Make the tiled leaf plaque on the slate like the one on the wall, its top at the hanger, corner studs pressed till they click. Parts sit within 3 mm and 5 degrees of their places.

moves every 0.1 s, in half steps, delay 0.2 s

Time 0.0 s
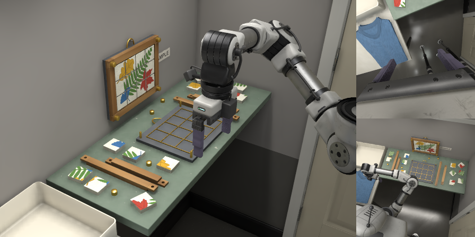C532 R520640445500600500559500581110e567605519

hold
B503498500
B512492500
B524483500
B536474500
B545468500
B551464499
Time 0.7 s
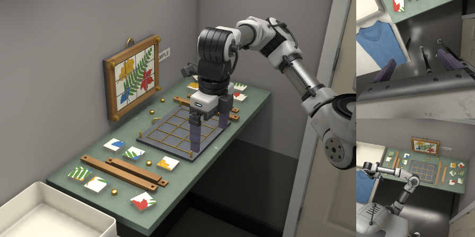C532 R517640455500600501559500581110e564605529

B553463499
B552463500
B548467500
B540472500
B530479500
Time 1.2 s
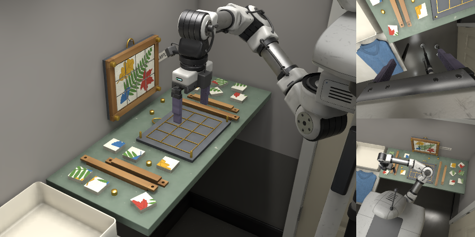C532 R507640485500600500559500581110e554605559

B517487500
hold
hold
hold
hold
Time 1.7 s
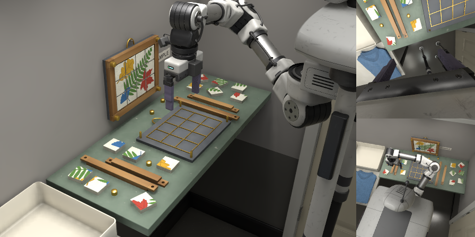C532 R504640495500600500559500581110e551605569

hold
hold
hold
R498508502500500500460
R496518506500498500460
R491544512500498500460
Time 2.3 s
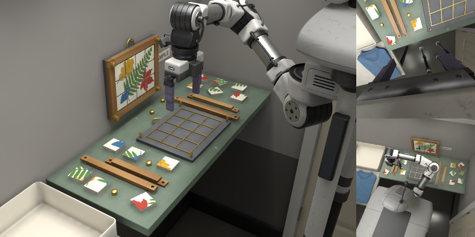C532 R504641495500600500559500581110e551605569

R485566519500496500460
R481586525500494500473
R479592529500492500500
R477596531500492500500
R477596531500494500500
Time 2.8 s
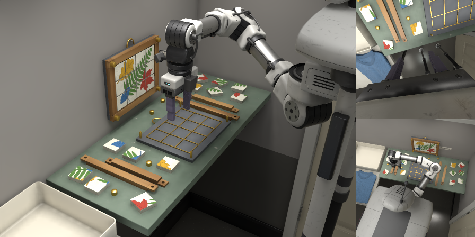C532 R500658500500600501556500583066e550615573

R477596531500494500500
R477594531500494502500
R479594527500494502500
R483594521500494502500
R491590512
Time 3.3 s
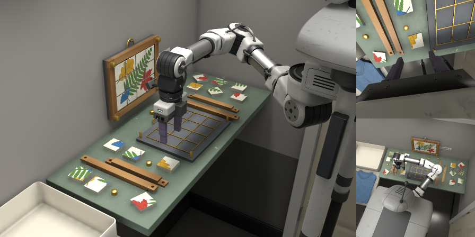C532 R495682508500600501551500586066e551629578

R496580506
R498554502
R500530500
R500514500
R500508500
